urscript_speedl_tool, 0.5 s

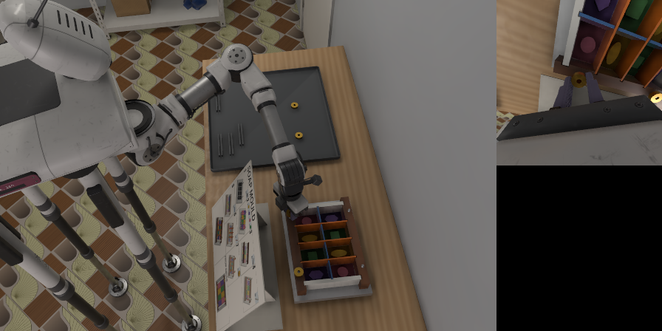R 46 1236 669, 0 100 0, 57 0 -82, 26. Base. Camera 1336, -6 82 57, 100 7 0

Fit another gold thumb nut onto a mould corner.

speedl(in_tool([-0.004, -0.001, 0.018, 0.00, 0.00, 0.00]), a=5)
rq_move(209)
set_base([0.000, 0.000, 0.000])
